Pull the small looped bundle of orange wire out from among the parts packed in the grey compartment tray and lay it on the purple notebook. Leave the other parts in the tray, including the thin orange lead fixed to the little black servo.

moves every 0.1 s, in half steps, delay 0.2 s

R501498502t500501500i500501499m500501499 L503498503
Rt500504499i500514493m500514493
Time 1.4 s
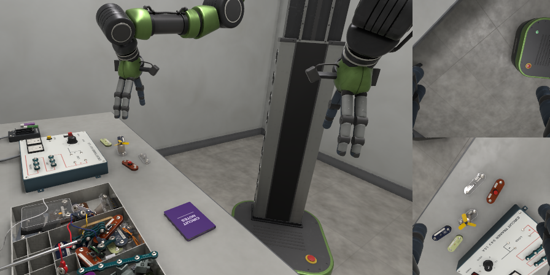C522 R451554439500600500484500401126t500425646i512574647m488574647e515482475 L573543374500600500516500599126t500575645i512426647m488426647e617459425

Rt500518504i500520489m500520489
Rt500523505i500519489m500519489
Rt500525503i500516489m500516489
Rt500519501i500511492m500511492
Rt500514499
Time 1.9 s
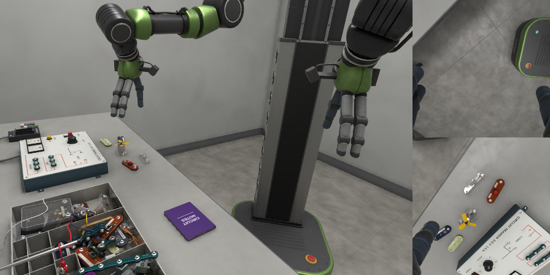C522 R451554439500600500484500401126t500444650i512592637m488592637e515482475 L573543374500600500516500599126t500575645i512426647m488426647e616459425

Rt500513497
Rt500511497
Rt500508496
Rt500504498
Rt500502499
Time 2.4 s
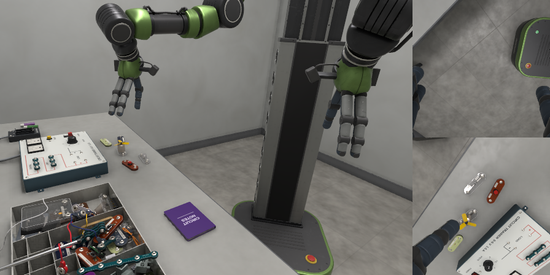C522 R451554439500600500484500401118t500466647i512601630m488601630e515482475 L573543374500600500516500599126t500575645i512426647m488426647e616459425

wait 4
R506496502
hold
R505494504
R503496503
hold
hold
R507496492490508512500
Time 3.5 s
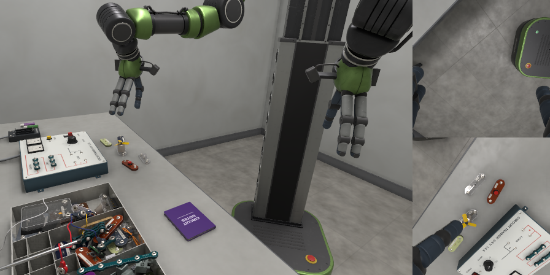C522 R451554439500600500484500401115t500469645i512601630m488601630e515483475 L573543374500600500516500599126t500575645i512426647m488426647e616459425

R510496480483516522500
R514494473475522530500
R517492470470524533500
R516490467467526534500
R516488465464526531500
R516486461463528527500
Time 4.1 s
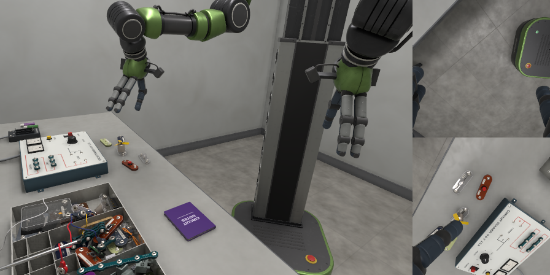C522 R452553436487599490476487404115t500469645i512601630m488601630e522486479 L573543374500600500516500599126t500575645i512426647m488426647e616459425

R516484459460528524500
R517480457458528521500
R517476455458528517500
R518472453457530512500
R517468449456530508500
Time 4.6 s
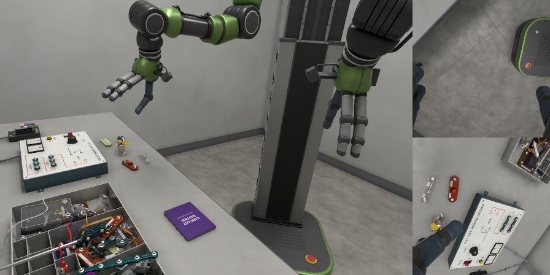C522 R454551427465589471464459416115t500469645i512601630m488601630e532490487 L573543375500600500516500599126t500575645i512426647m488426647e616459425

R518462445458532502500
R517456440457532496500
R519450437462534487500
R519446435466534482500
R518440432470534475500
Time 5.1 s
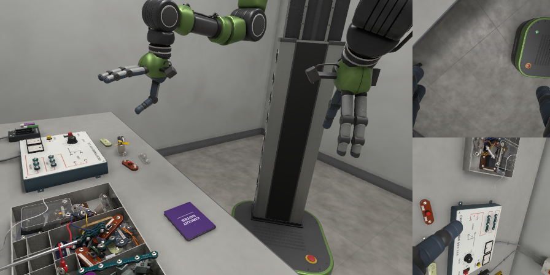C522 R457544416453577456451436440115t500469645i512601630m488601630e537491490 L573543375500600500516500599126t500575645i512426647m488426647e616459425

R518438430475534470500
R516436432483534466500
R518438432490536464500
R517438434497536462500
R517440434501536461500
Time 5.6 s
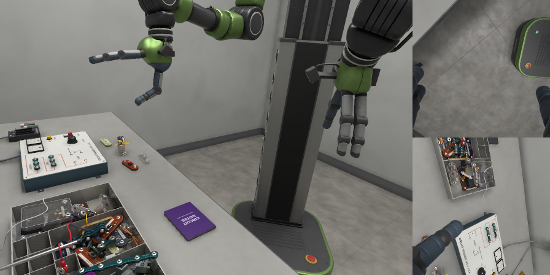C522 R460534403454575453430437467115t500469645i512601630m488601630e533490486 L573543375500600500516500599126t500575645i512426647m488426647e616459425

R517440436505536462500
R516442438507536462500
R516444438510538465500
R515446440514538467500
R515448440517540470500
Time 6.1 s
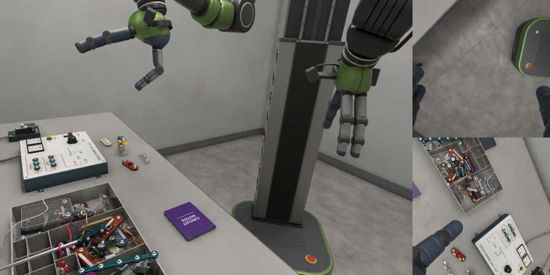C522 R463523390464586463410458487115t500469645i512601630m488601630e523484473 L573543374500600500516500599126t500575645i512426647m488426647e616459425

R516448438519540470500
R516450438519542472500
R517454436520542475500
R517458436519544478500
R517460434520546483500
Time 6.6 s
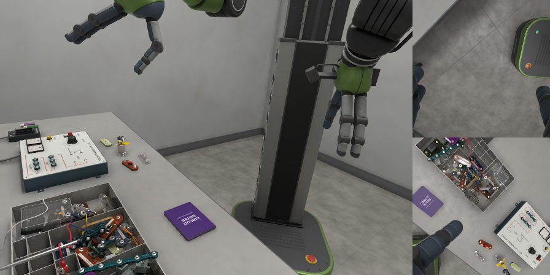C522 R465513378476595481403478509115t500469645i512601630m488601630e514474457 L573543374500600500516500599126t500575645i512426647m488426647e616459425

R518464432518548487500
R521468429516548488500
R521474429513550491500
R520480431509548496500
R515488450506536500500
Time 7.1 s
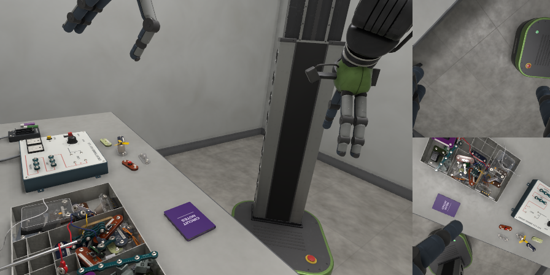C522 R468507365485599500408486537115t500469645i512601630m488601630e509461443 L573543374500600500516500599126t500575645i512426647m488426647e616460425

R510492472
hold
R504496499
hold
R504496501498500499500
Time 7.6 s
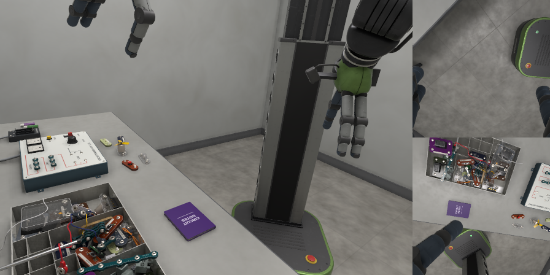C522 R471505356488599508418486555115t500469645i512601630m488601630e508452435 L573543374500600500516500599126t500575645i512426647m488426647e617460425

hold
R503498503
hold
R503502503 L503502503e497498495
R503510503e497504495 L503510503e497506495
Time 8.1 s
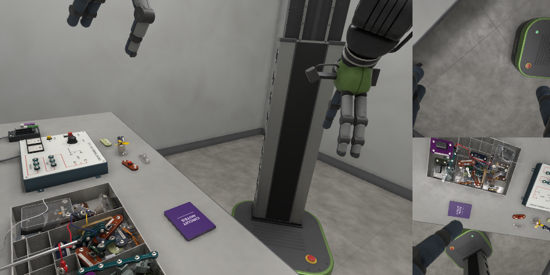C522 R471505355489599508418486556115t500469645i512601630m488601630e508452435 L573543374500600500516500599126t500575645i512426647m488426647e617460425

R503522503e497516495 L503522505e497518495
R503534503e497528495 L503534503e497528495
R503546503e497540495 L503546503e497540495
R503556503e499548496 L503556503e496544493
R503566503e499550496 L503566503e493540488
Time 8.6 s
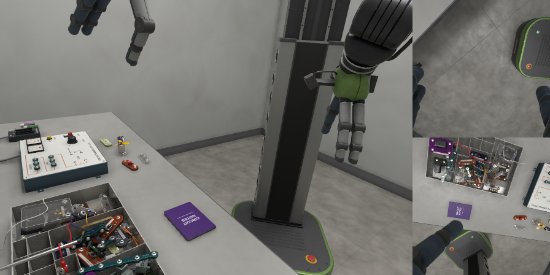C522 R471509356489599508418486556115t500469645i512601630m488601630e508455436 L573547375500600500516500599126t500575645i512426647m488426647e616463425

R503566503e499550496 L503566503e491540487
R503562503e497550495 L503562503e493542490
R503558503e497550495 L503556503e496548493
R503556503e497550495 L503556503e496550493
R503554503e497552495 L503554503e497554495
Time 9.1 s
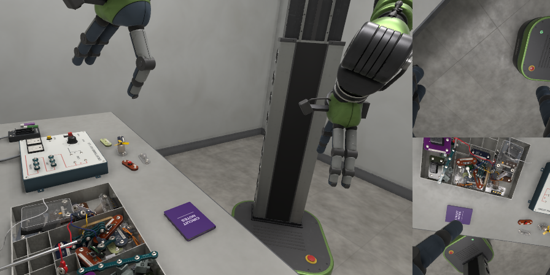C522 R471521356489599508418486556115t500469645i512601630m488601630e508466436 L573560374500600500516500599126t500575645i512426647m488426647e616472424

R503554503e497552495 L503554503e499554496
R503556503e497552495 L503556503e497552495
R503554503e497552495 L503554503e497552495
R503556503e497552495 L503556503e497550495
R503558503e497552495 L503558503e498550493
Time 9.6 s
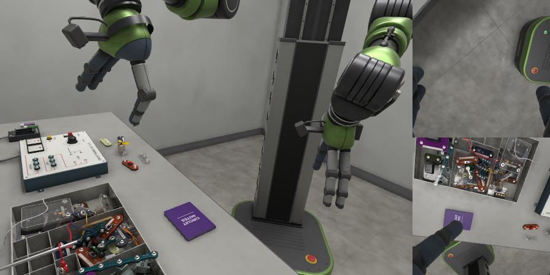C522 R471533356489599508418486556115t500469645i512601630m488601630e508478436 L573571374500600500516500599126t500575645i512426647m488426647e616484424

R503556503e497552495 L503556503e497552495
R501556502e497552495 L503556503e497554495
R501556502e497552495 L503556503e499556496
R501560502e497554495 L503560505e497552495
R503558503e499554496 L503558505e497552495
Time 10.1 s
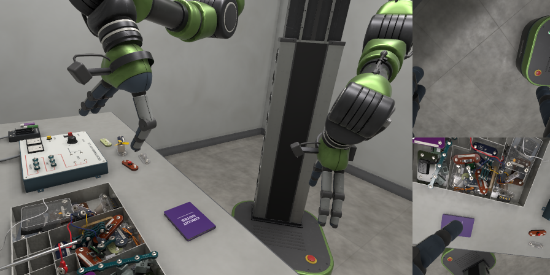C522 R471544356489599508418486556115t500469645i512601630m488601630e508489436 L572583374500600500516500599126t500575645i512426647m488426647e616495424

R503556503e499552496 L503556503e497552495
R503556503e499552496 L503556503e497552495
R504554501e499552496 L503554503e499554496
R504556501e499552496 L503556503e497552495
R504556501e499552496 L503556503e497552495
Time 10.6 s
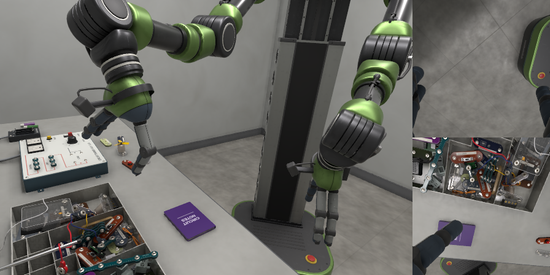C522 R471556356489599508418486556115t500469645i512601630m488601630e508501436 L573595374500600500516500599126t500575645i512426647m488426647e616507424

R503554503e499552496 L503554503e499554496
R501548502e497552495 L503548503e500560500
R501538502e497546495 L503538503e501558502
R501526502e497532495 L503526503e502540501
L503514503
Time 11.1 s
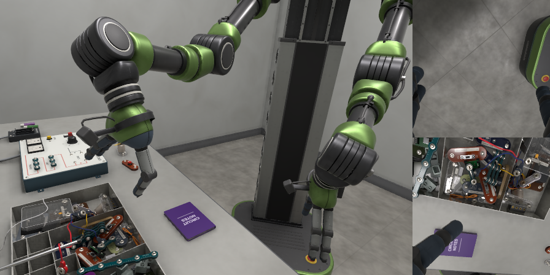C522 R471567356489599508418486556115t500469645i512601630m488601630e508512435 L573605374500600500516500599126t500575645i512426647m488426647e616519424

hold
hold
R503500503
hold
hold
R504506499500514500500
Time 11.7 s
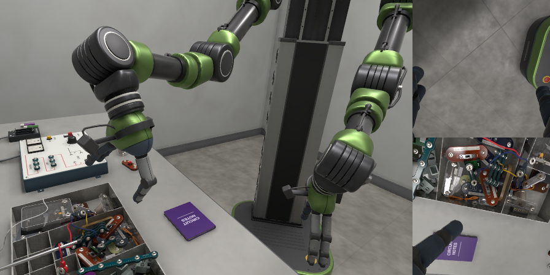C522 R471569356489599508418486556115t500469645i512601630m488601630e508517435 L573608375500600500516500599126t500575645i512426647m488426647e617525425

R503512497500526500500
R503520497500538500500
R504526495500542500500
R504530495500542500500
R504534495500542500500
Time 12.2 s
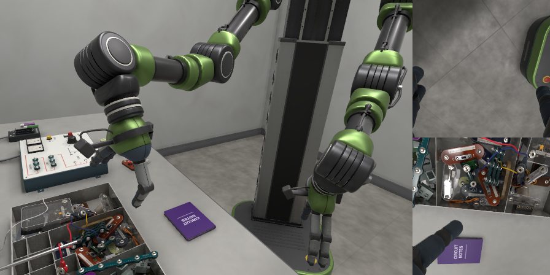C522 R471572355490599509426486566115t500469645i512601630m488601630e508518436 L573608375500600500516500599126t500575645i512426647m488426647e616525425

R504536495499542502500
R504538495499544502500
R504538495499544502500
R504538495498542499500
R503528497498530499500
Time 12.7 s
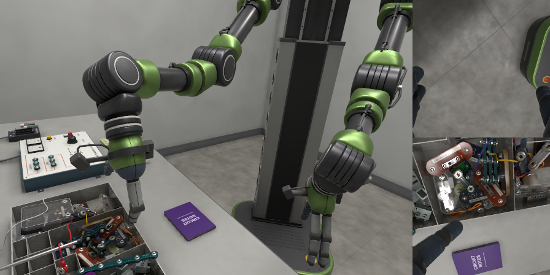C522 R471579354493599512448486584115t500469645i512601630m488601630e510520437 L573608375500600500516500599126t500575645i512426647m488426647e616525425

R502516499
hold
R501500502499502502500
hold
hold
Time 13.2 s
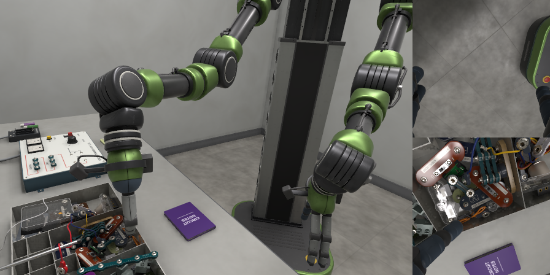C522 R471584353495599513463486592115t500469645i512601630m488601630e511521437 L573608375500600500516500599126t500575645i512426647m488426647e616525425

R501508502
R501518502
R499526502
R499526502
R499524502
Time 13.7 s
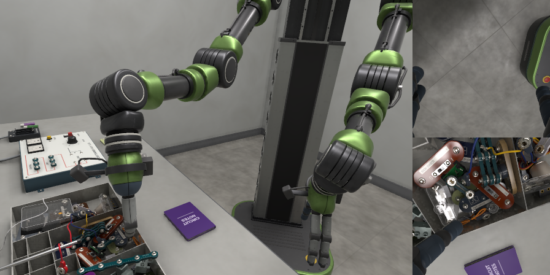C522 R471585353495599513463486592115t500469645i512601630m488601630e511521437 L573608375500600500516500599126t500575645i512426647m488426647e616525425

R501522502
R503516503
R503512503
R503506503
hold
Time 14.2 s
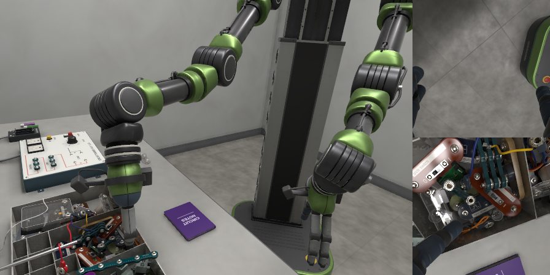C522 R471590353495599513463486592115t500469645i512601630m488601630e510520436 L573608375500600500516500599126t500575645i512426647m488426647e616525425

R501502502
R501500504
R500498506
R500496508
hold
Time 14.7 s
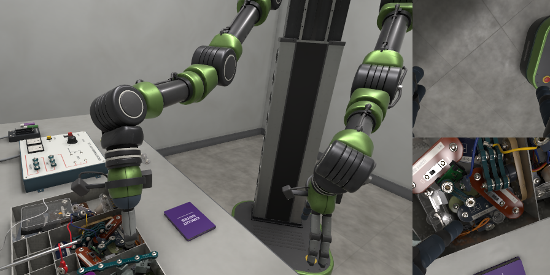C522 R470591353495599513463486592115t500469645i512601630m488601630e510520436 L573608375500600500516500599126t500575645i512426647m488426647e616525425

R502494509502500501500
R502490507504500501500
R502486509508500502500
R500482508513500506500
R499482510515500506500
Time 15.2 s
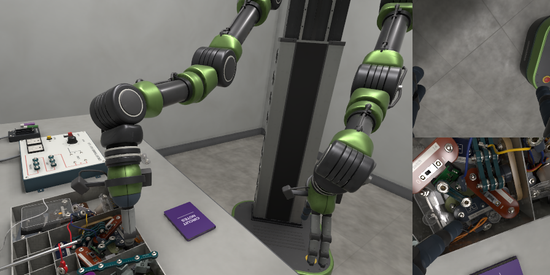C522 R470591354494599514463485592115t500469646i512601630m488601630e510521437 L573608375500600500516500599126t500575645i512426647m488426647e616525425

R499480512517500507500
R500480515517500507500
R500480515517500507500
R498482514515500506500
R498486514
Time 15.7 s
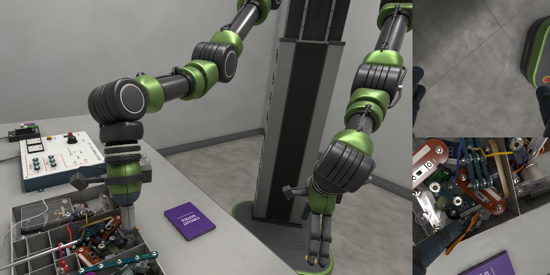C522 R469588356491597524464475590115t500469646i512601630m488601630e510517434 L573608375500600500516500599126t500575645i512426647m488426647e616525425

R498490514
hold
R500494506t500501500
R502496499
R505494491
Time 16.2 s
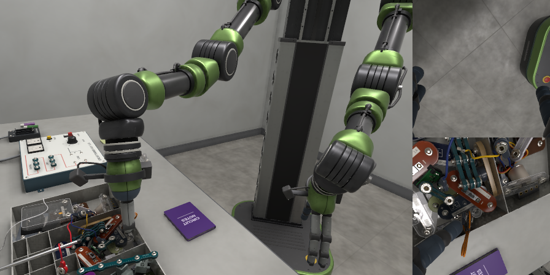C522 R469586358488595529464469588115t500469646i512601630m488601630e510516433 L573608375500600500516500599126t500575645i512426647m488426647e616525425

R507486483t500501500
R506476479
R506464481t500499500
R504458487t500499500
R504464493
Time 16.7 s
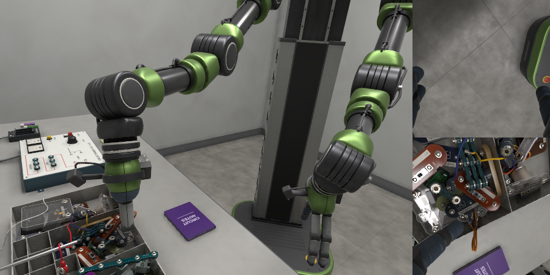C522 R469584355488595529464469588114t500470646i512601630m488601630e510512430 L573608375500600500516500599126t500575645i512426647m488426647e616525425

hold
hold
hold
hold
hold
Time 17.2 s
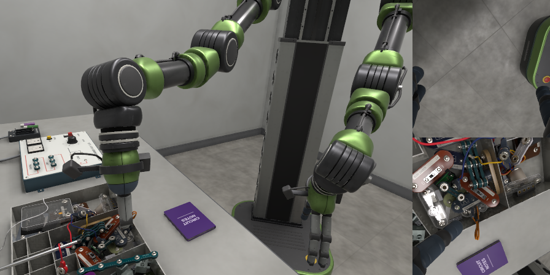C522 R469579353488595529464469588115t500469646i512601630m488601630e510510429 L573608375500600500516500599126t500575645i512426647m488426647e616525425

hold
R503496505
hold
hold
R503496505
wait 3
R505492506491488504500t500503500i500472516m500472516
R504484507482476505500i500461516m500461516
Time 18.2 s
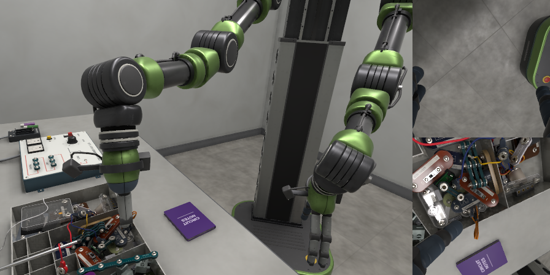C522 R469579353488595529464469588115t500469646i512601630m488601630e510510429 L573608375500600500516500599126t500575645i512426647m488426647e616525425

R505480510475464507500t500503500
R505476512472460509500i500480504m500480504
R505476512472458509500i500485501m500485501
R505478512472458509500i500487501m500487501
R505484512472458509500i500488500m500488500
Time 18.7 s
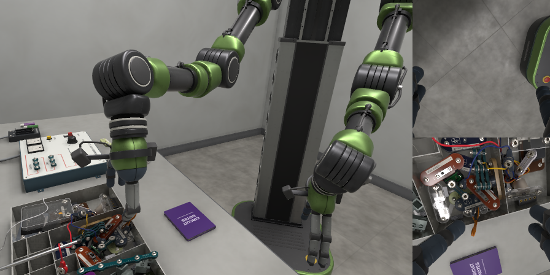C522 R469577354481597514450478584073t500473645i512562646m488562646e512521436 L573608375500600500516500599126t500575645i512426647m488426647e616525425

R507494512472458509500i500488500m500488500
R506500514472458509500i500488500m500488500
R506502516471458508500i500488500m500488500
R504504516471458508500i500488500m500488500
R504504516471458508500i500488500m500488500
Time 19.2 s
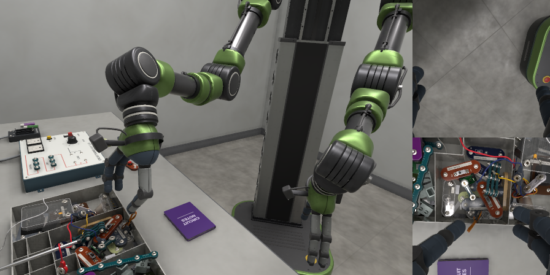C522 R470575355475596489429489569053t500473645i512543647m488543647e515532446 L573608375500600500516500599126t500575645i512426647m488426647e616525425

R504504516472458509500i500488500m500488500
R504504516472458509500t500507498i500496499m500496499
R504504516472458509500t500501500i500497500m500497500
R504504516471458508500t500504499i500496499m500496499
R504506516471458508500t500508497i500491498m500491498
